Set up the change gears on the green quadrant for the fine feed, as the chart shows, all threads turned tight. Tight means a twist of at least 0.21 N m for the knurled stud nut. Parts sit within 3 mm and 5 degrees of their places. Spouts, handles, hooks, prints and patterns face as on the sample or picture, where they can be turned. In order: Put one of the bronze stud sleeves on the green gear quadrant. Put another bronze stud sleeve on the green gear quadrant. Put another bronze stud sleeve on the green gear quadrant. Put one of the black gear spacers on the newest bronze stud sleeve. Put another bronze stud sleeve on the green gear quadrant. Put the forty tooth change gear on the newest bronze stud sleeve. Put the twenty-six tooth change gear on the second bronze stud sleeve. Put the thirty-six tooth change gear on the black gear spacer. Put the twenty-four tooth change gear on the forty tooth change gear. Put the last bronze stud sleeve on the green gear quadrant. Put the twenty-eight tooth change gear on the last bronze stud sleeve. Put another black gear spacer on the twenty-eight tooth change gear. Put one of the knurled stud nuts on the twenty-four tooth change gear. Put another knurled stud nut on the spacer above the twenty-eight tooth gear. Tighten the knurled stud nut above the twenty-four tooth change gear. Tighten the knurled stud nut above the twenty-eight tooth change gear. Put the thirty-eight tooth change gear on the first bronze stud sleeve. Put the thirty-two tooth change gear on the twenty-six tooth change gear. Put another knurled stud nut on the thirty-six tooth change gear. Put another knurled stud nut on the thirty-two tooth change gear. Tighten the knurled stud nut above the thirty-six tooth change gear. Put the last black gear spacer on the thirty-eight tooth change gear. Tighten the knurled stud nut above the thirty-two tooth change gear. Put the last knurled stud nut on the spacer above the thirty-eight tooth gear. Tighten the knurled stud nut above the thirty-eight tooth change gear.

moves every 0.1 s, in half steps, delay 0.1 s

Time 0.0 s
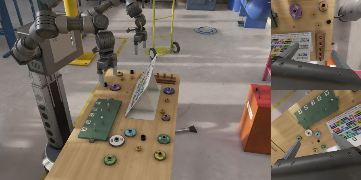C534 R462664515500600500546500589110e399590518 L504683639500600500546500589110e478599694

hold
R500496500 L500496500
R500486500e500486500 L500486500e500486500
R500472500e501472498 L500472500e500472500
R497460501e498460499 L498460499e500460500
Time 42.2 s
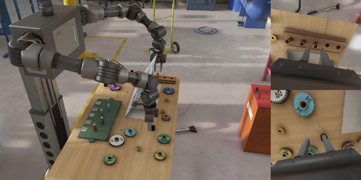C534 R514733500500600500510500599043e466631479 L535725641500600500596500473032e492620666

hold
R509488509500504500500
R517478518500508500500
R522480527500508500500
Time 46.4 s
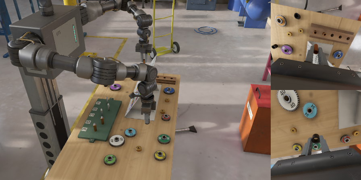C534 R511718497500600500518500598026e465623466 L506702633501600501597499475016e480609682

R500500500 L434492408e546492448
Re500496500 L436496404e558492429
L441496403499498502500e559494420
L441496398e563486400
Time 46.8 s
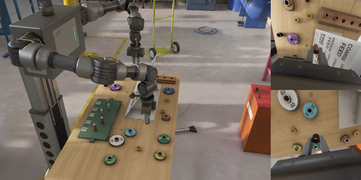C534 R511718497500600500518500598026e465622467 L494701615501600501597499475016e488608672

L442498401e561484383
L442498401e556486371
L444500402
L445502404499498502500
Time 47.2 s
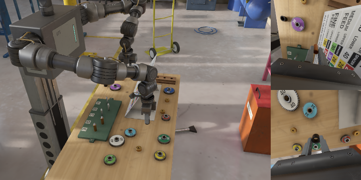C534 R511718497500600500518500598026e465622467 L482700594501600501597500476016e501606647

L443502403
L444502402
L444502402e500488352
L443504403e486476352
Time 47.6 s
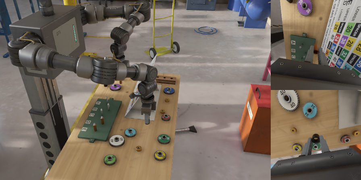C534 R511718497500600500518500598026e465622467 L470701573500600500597500477016e507607617

L442504405e474488359
L437506405500498500500e466506368
L440506409e462512384
L442510414e457516395
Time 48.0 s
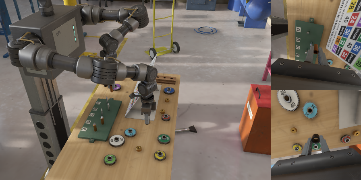C534 R511718497500600500518500598026e465622467 L456703549500600501598500478016e500606580

L446514423e457518411
L453518439e461520429
L464522453
L478522470
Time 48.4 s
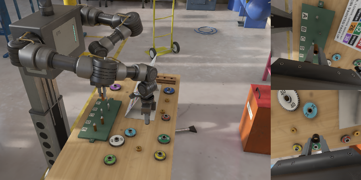C534 R511718497500600500518500598026e465622467 L446706535500600501598500478016e491610563

L489524487
L497516496
L500510500
L499506502
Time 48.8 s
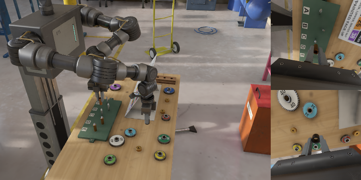C534 R511718497500600500518500598026e465622467 L444710533500600500597500478016e490613561

hold
hold
hold
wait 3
L497524501
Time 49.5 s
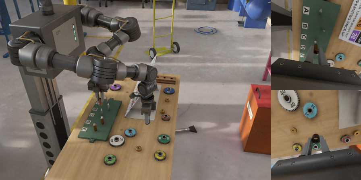C534 R511718497500600500518500598026e465622467 L444711534500600500597500478016e490614561

L497546501
L497544501
L499534502
L499532502
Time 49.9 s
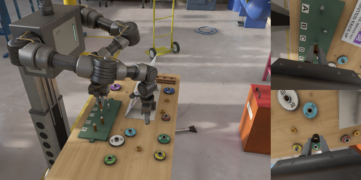C534 R511718497500600500518500598026e465622467 L444719534500600500598500478016e489620561

L500534500
L500534500
L500536500e498540508
L500536500e500552516
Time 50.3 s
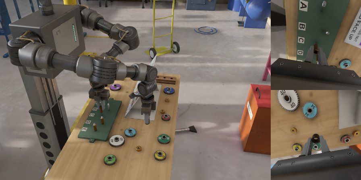C534 R511718497500600500518500598026e465622467 L444726534500600500597500478016e489627562

L500534500
L500524500
L500516500
hold
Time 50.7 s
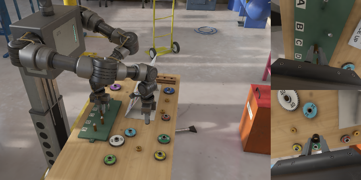C534 R511718497500600500518500598026e465622467 L444733534500600500598500478016e488635564

hold
hold
L500504500500500500513
hold
hold
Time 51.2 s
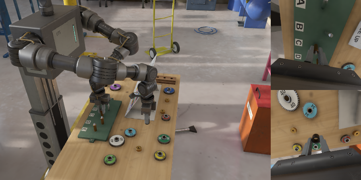C534 R511718497500600500518500598026e465622467 L444733534500600500598500478027e488636564

hold
hold
L500498500
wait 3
R474494515500492500500 L500472500500500500504
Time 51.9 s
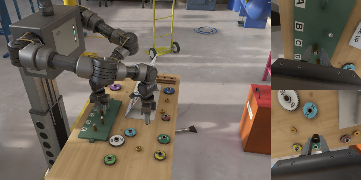C534 R511718497500600500518500598026e465622467 L444733534500600500598500478029e488636564

R444490531500482500500 L501448503
R421486546501470498500e495484472 L505446512
R410484554502462501500e496482482 L514460525500498500500
R405484558502456501500e499486493 L530470550500494500500
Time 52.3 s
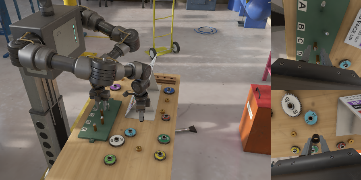C534 R498716504501600500502500600026e464619461 L445724535500600500598500478033e491628566

R404488560499452502500e504490509 L546478575500494500500
R404488560499448502500e507492520 L555484588500494500500
R406486556499448502500e507494524 L555486593500492500500
R404486553500450500500e510492533 L553486592500490500500
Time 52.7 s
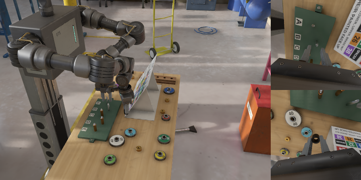C534 R480713515501600500471500596026e464618463 L453720549500600500598500482033e499625579

R399486553502450501500 L553486592500490500500
R405486551501454503500e514482558 L553486592502490501500
R414486547499460502500e515472569 L555484591500490500500
R426490540499470502500e512480563 L555484593500490500500
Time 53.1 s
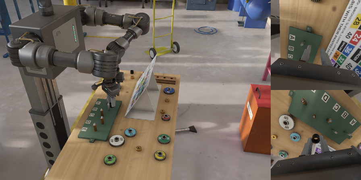C534 R457710527501600500435500576026e468614476 L466716571500600500600500490033e507619612

R440494531499478502500e507496549 L553482592500490500500
R456500522500486500500e504506539 L551478591502488501500
R470506513500492500500e503508529 L549474590502488501500
R484508505500496500500 L549474590501488498500
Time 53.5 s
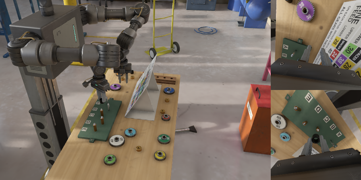C534 R446709533500600500425500566026e469614484 L476713589500600500600500497033e505614634

R495508502 L548476592501488498500
L548480592500490500500e448476610
R500502500 L550486593500490500500e442478603
L553494592500490500500
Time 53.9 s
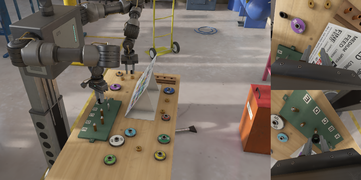C534 R444711534500600500424500565026e469615486 L487707609500600500600500506033e495608661

L553502592502490501500
Re501500498 L552514589503490499500e446522566
L555522588501490498500
L550532581501492498500
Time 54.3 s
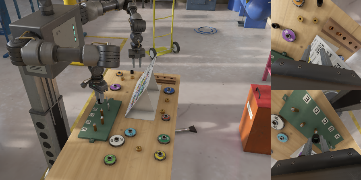C534 R444711534500600500424500565026e469615486 L498708629500600500599500513033e483609679

L547542573501492498500
L533550552500494500500
L522550535500496500500
L511542517501496498500
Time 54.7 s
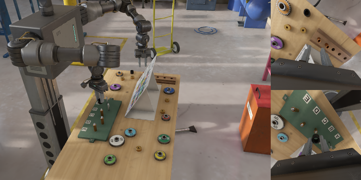C534 R444711534500600500424500565026e469615486 L508718645499600499598501519033e477615684

L505534507
L501522503
L498512499
L498506499
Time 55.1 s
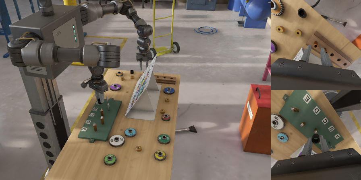C534 R444711534500600500424500565026e469615486 L510724647500600500598500521033e478617684

hold
hold
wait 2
R500522500 L502522496
R502546501 L503542495
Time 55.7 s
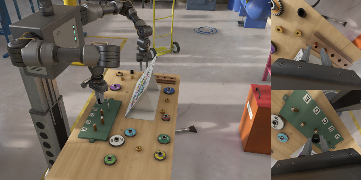C534 R444711534500600500424500565026e469615486 L510725647500600500598500521033e478617683

R502554501 L501544498
R500552500 L503532499
R500542500 L500518500
R498532499
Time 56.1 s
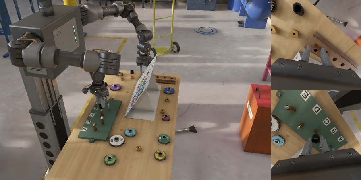C534 R444722534500600500424500565026e468625486 L510734646500600500598500521033e481622680

R498532499
R500540500
R500542500
R500538500
